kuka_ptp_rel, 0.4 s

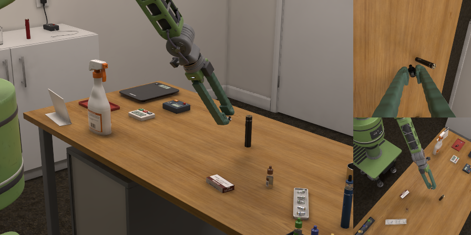R joints 8 62 83 49 3 19, 879 -103 145, 55 -4 -83, 81 26 52, 18. Torso joints 85. Camera -386 -1366 784, 61 72 -34, 76 -65 0

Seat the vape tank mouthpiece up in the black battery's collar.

PTP_REL {A1 1.49, A2 2.51, A3 -9.99, A4 2.34, A5 8.77, A6 22.33}
GRIP(0.2)
